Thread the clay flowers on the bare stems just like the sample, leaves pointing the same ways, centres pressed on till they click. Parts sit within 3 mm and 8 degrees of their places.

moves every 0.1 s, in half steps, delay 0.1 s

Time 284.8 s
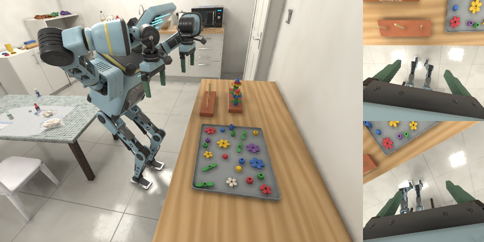C535 R469585428501600500458500409110e394533408 L505589501500600500458500409110e517549575

hold
R500494500 L500494500e511516493
R498478501e496474509 L498478501e524536481
R498462501e493456514 L498462501e526538473
R500452500499500498500e493450514 L500452500499500498500e519526470
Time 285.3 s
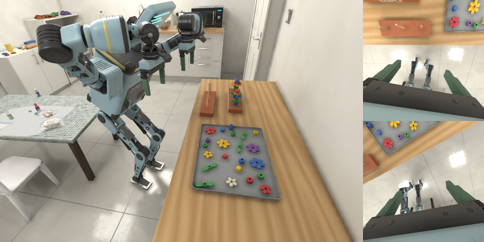C535 R469581428501600500458500409110e393528410 L505585501500600500458500409110e521555572

R500452500e497452511 L500452500e511516470
R500462500e500456506 L500464500e507506478
R502478499501500502500e503464503 L502480499501500502500e503498489
R502496499 L502496499
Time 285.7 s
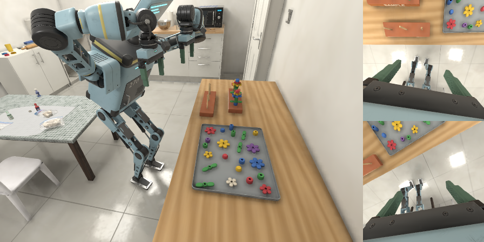C535 R469572428501600500458500409110e393519412 L505576501500600500458500409110e522556568

R502504499 L502504499
hold
hold
hold
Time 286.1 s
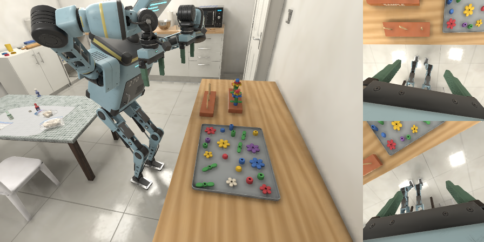C535 R469573428501600500458500409110e394519412 L505577501500600500458500409110e523556568

hold
B502497499
B504494498
B506491497
B508487495
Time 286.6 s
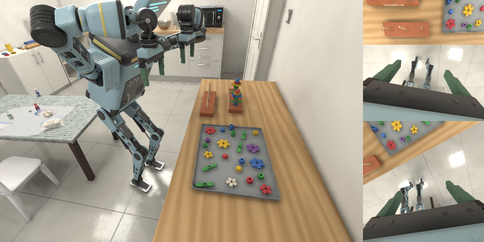C535 R469573426501600500457500409110e393519409 L505577499500600500458500409110e523556564

B510484494
B512481493
B514478492
B516476491
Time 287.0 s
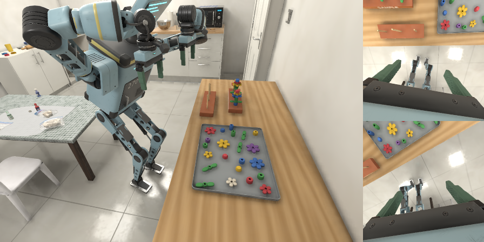C535 R468573416501600500456500410110e392519400 L506577488500600500456500410110e525556553

B517473490
B518470489
B520468489
B522466488
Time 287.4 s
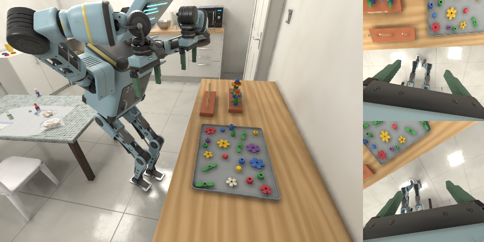C535 R466573401501600500453500412110e390519386 L506577471500600500453500412110e527556534

L502500499 B523465487
B523464487
B523462486
B524460486
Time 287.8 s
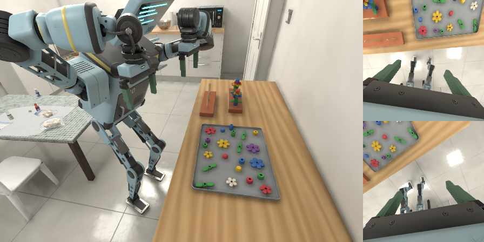C535 R463573378501600500449500414110e386519368 L506577446500600500449500414110e529556511

B525460485
B525460486
B526460485
B525460486
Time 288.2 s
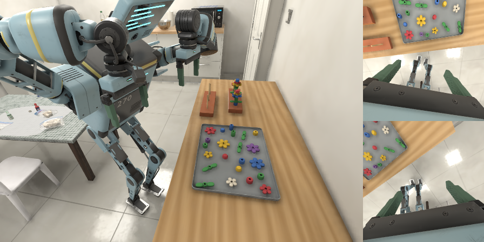C535 R459573357501600500446500416110e381519349 L505577424500600500446500416110e531556485

B525460486
B524462486
B523463486
B523464487
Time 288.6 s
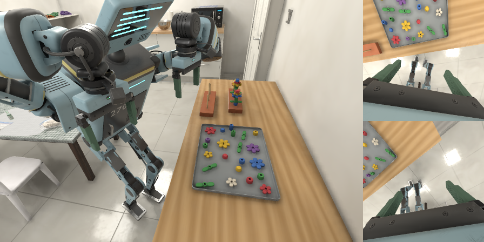C535 R454573335501600500442500418110e376519330 L502577400500600500443500418110e531556460

B522465487
B521467488
B520468488
B518471490
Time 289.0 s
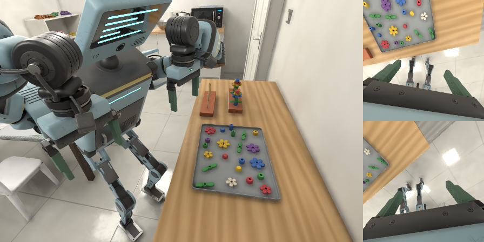C535 R448573316501600500439500420110e370519314 L499577379500600500440500420110e530556438

B517473490
B515476491
B514479492
B512482494
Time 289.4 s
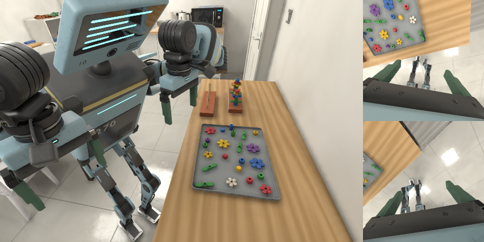C535 R444573301501600500437500422110e366519303 L496577363500600500437500422110e529556423

B510485495
B507488496
B505491497
B503494498
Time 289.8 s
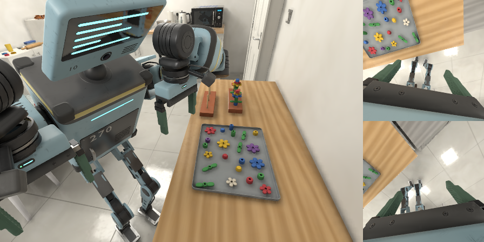C535 R441573294501600500436500423110e364519297 L495577355500600500436500423110e529556415

hold
hold
hold
L520520511503492503460e511496528
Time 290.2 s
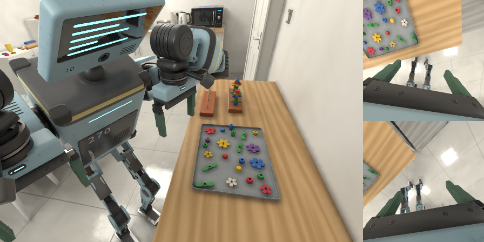C535 R441573293501600500436500423110e364519296 L494577354500600500436500423110e528556414

L541542522504482507460e523496556
L560556532504474509460e526492574
L567562536507472511460e521486579
L568564538507470511460e520500575
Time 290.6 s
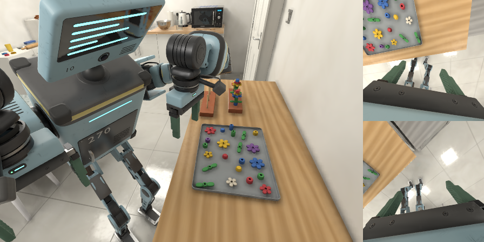C535 R441573293501600500436500423110e364519296 L504586359495600503448500415073e533554428

L568564538505470511500e522524567
L568566538505470511500
L570568537503470512500
L570568537503472512500
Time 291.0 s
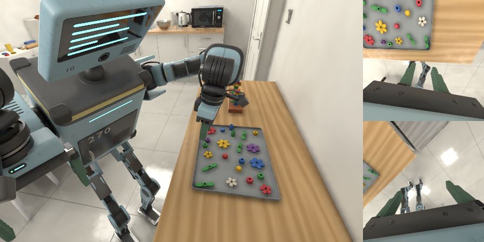C535 R441573293501600500436500423110e364519296 L519600367485599505468500405040e538562441

L570566537503472512500
L568566538503470512500
L570568537501470512500
L570566537501470512500
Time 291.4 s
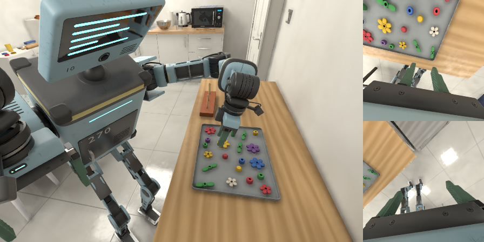C535 R441573293501600500436500423110e364519296 L533615375475597503489500401040e540571451

L570566537501470512500e499528537
L569566536499470513500
L567568536497470513500
L563570535497470511500
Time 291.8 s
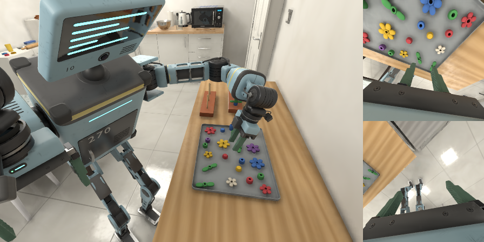C535 R441573293501600500436500423110e364518296 L550631384465594495514500401040e539578458

L560570532497470511500
L543562524498476509500
L524550514500482506500
L512528505499490502500
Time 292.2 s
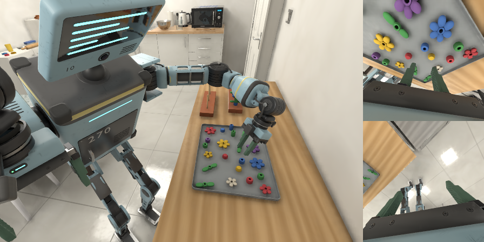C535 R441573293501600500436500423110e364518296 L560644389460591487532500405040e539585460

hold
hold
hold
hold
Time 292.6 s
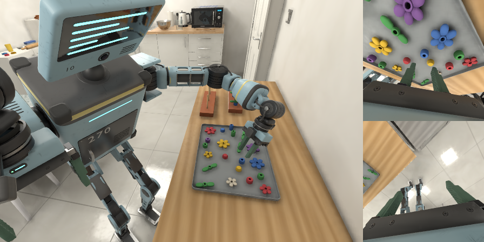C535 R441573293501600500436500423110e364518296 L560646390460591486533500406040e539586461

hold
L499498498
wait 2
L499500498
hold
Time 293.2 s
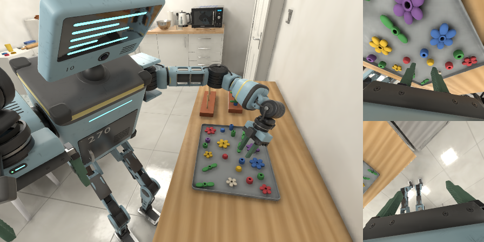C535 R441573293501600500436500423110e364518296 L560645389460591486533500406040e539585460

hold
L499522504
L500544508
L500556506
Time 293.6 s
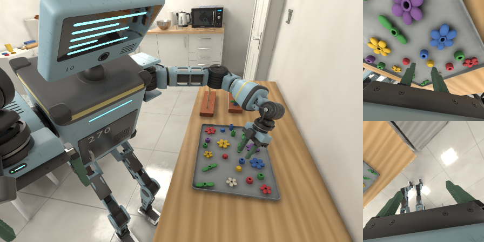C535 R441573293501600500436500423110e364518296 L560651390460591486533500406040e539587461

L501552502
L500542500
L500528500
L500514500
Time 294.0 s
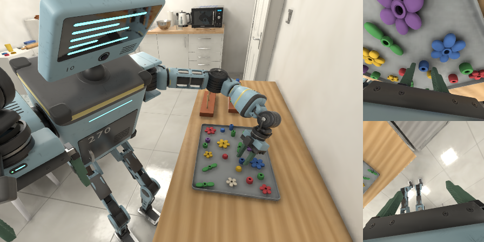C535 R441573293501600500436500423110e364518296 L560659390460591486533500406040e538591459

hold
L500500500
L500500500500500500483
hold
hold
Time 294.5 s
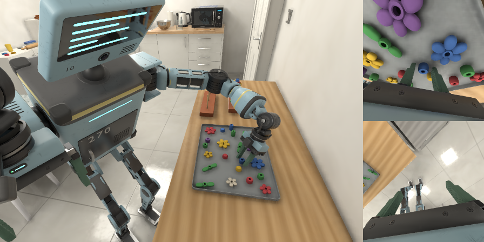C535 R441573293501600500436500423110e364518296 L560659390460591486533500406027e538592459

hold
L500500500500500500495
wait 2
L497472511500502500508
L494446526500504500500
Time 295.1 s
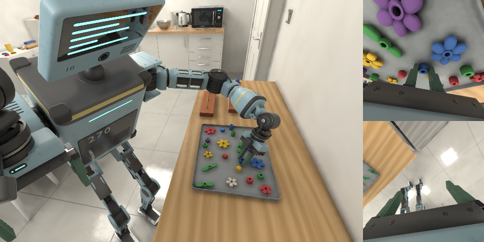C535 R441573293501600500436500423110e364518296 L560658391460591486533500406026e538591460

L489440554500506500500
L484450581501508502500
L482460596501510502500
L480466598500510500500
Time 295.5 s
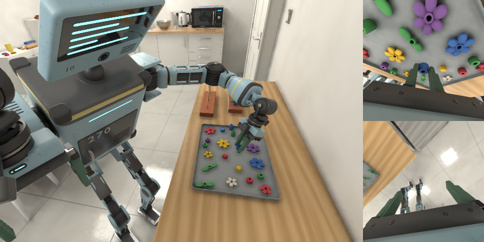C535 R441573293501600500436500423110e364518296 L557646406459591488528500404027e536586475

L479468601500508500500
L480468598501506502500
L480470598501508502500
L481468600500508500500
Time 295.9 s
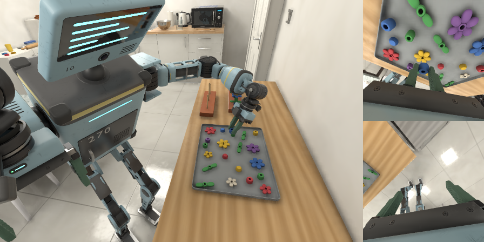C535 R441573293501600500436500423110e364518296 L552639430459591490521500402027e528583493

L479468601500508500500
L480468598502508501500
L480470598502508501500
L481470600500508500500
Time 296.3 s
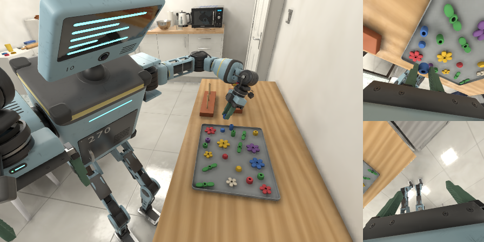C535 R441573293501600500436500423110e364518296 L548632452458591493516500401027e517580507

L480470598500506500500
L481468600500506500500e446498547
L481468600500508500500e445504543
L479470601501508502500
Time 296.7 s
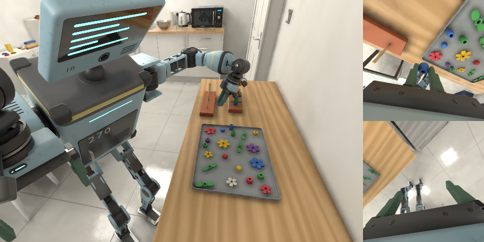C535 R441573293501600500436500423110e364519296 L544626470458591494512499401027e504579518

L480470598502508501500e447488533
L481472594502508499500e449474528
L485476576502506499500e461468518
L488482557e472470511
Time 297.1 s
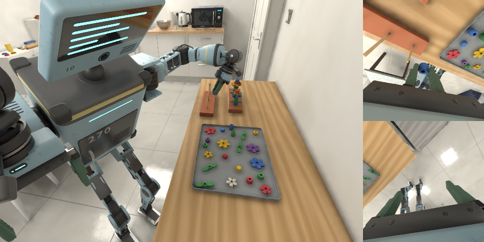C535 R441573293501600500436500423110e364519296 L540620490458591497506500400027e494574524

L496490530500502500500
L499496511500502500500
hold
hold
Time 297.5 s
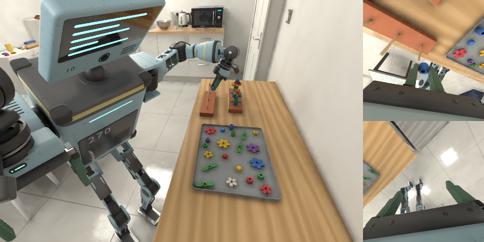C535 R441573293501600500436500423110e364519296 L540619494458591498505500400027e492572525

L478512510500500500509e477482508
L460526521e458462513
L464532520e463462510
L478534512
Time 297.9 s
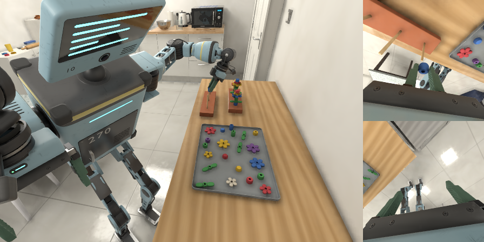C535 R441573293501600500436500423110e364519296 L534623497458591498505500400027e486567526

L493534504
L498538501
L500562500
L500590500
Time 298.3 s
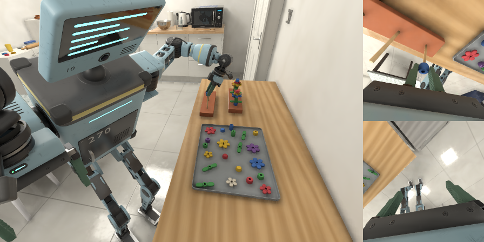C535 R441573293501600500436500423110e364519296 L533633498457590498505500400027e486566526

L500604500
L502598499e529518490
L502564499e515518496
L500526500499498498510e508510498
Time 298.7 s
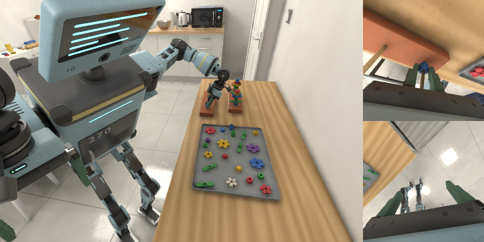C535 R441573293501600500436500423110e364519296 L533652498457590498505500400028e491570525

L500506500
L500502500500500500500
hold
L500500500
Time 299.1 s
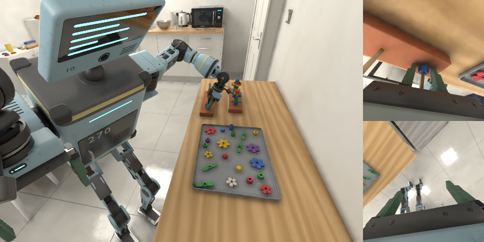C535 R441573293501600500436500423110e364519296 L533653498457590498505500400037e491570525

hold
hold
L500466500
L500430500
L500402500
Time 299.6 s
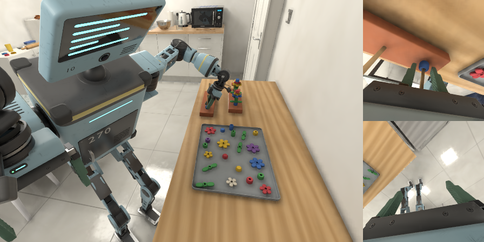C535 R441573293501600500436500423110e364519296 L533643498458591498505500400037e489568525

L499394496e473488509
L498400476501496496500e477494508
L495422450501490489500
L494458421501488487500
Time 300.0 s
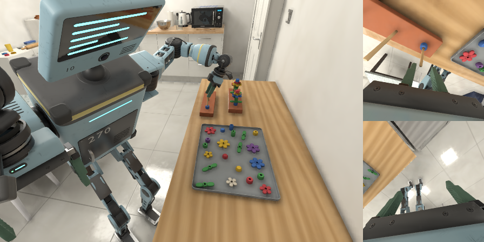C535 R441573293501600500436500423110e364519296 L532625492462592497509500400037e484566527

L493490401501490489500
L492512390501492489500
L492522390501490489500
L492524392500490492500
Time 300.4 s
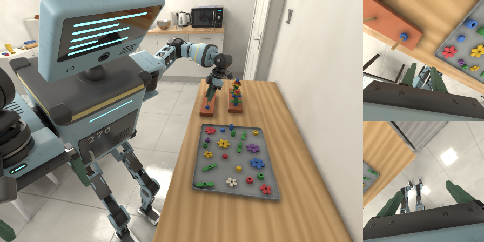C535 R441573293501600500436500423110e364519296 L531626470470595496516501401037e490567525

L492524390500492492500e558528477
L492522392501492489500e564534469
L492522392501490489500
L492522392501490489500
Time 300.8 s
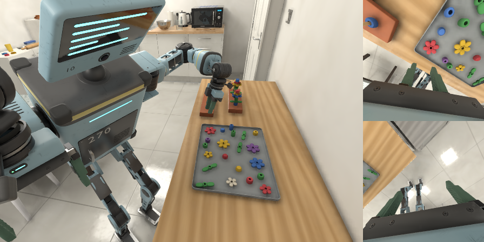C535 R441573293501600500436500423110e364519296 L529631447478597495522500403037e504574518

L490524393502492491500
L492524392501492489500
L492524392503490489500
L492524392504490491500
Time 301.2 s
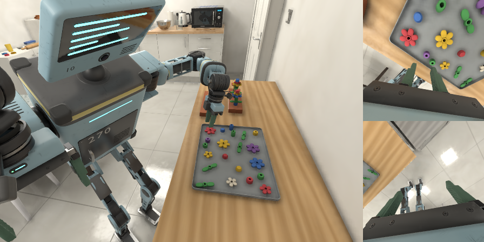C535 R441573293501600500436500423110e364519296 L527636424485599496528501404037e521583502

L492524392502490491500
L493524394501492489500e555538395
L491524395503492489500
L493526394503490489500
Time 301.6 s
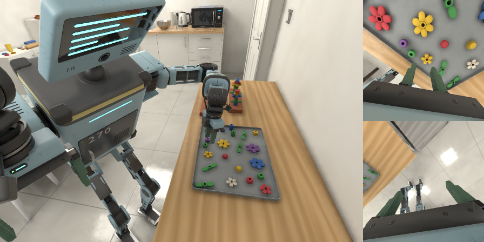C535 R441573293501600500436500423110e364519296 L525641401493600498534500406037e533592479

L492532399504490491500
L495538425502492491500
L496538453502494493500
L499524480
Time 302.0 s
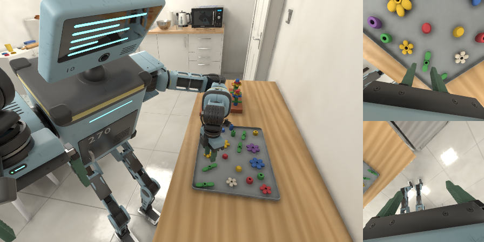C535 R441573293501600500436500423110e364519296 L524649385499600500540501409037e537599461

L500510494499500498500
hold
hold
hold
hold
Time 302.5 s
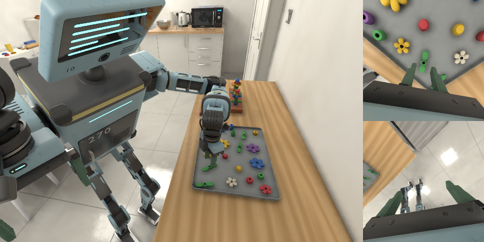C535 R441573293501600500436500423110e364519296 L524650384500600500540500409037e537600460

L500530500500496500500
L502556499500492500500
L500554500
L499532498
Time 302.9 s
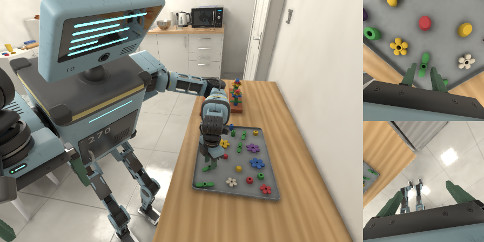C535 R441573293501600500436500423110e364519296 L524659384500600500544500410037e536603460

L500514500
L500504500
hold
L500500500500500500482
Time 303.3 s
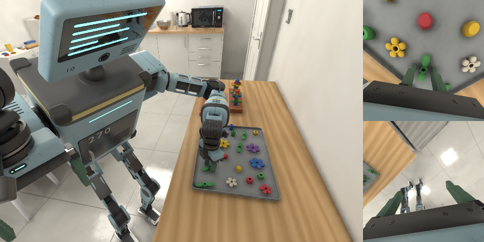C535 R441573293501600500436500423110e364519296 L524661384500600500544500410037e536604460

hold
hold
L500500500500500500495
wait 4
L501472510500504500508
